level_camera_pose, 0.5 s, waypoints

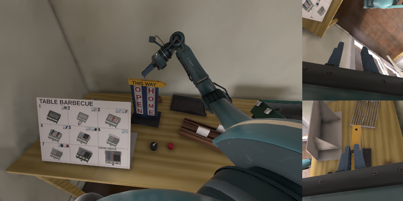R -35 201 509, -73 69 -2, -3 0 100, 8. L -389 79 16, -1 100 1, 33 1 -94, 40. Base. Head -29 37. Camera 1292, 0 60 80, 100 0 0
R491550377427569498497500600008 L403520254499600501533501406040 B500500500 E500500

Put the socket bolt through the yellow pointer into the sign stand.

R491553377427569498497500600000 E501500
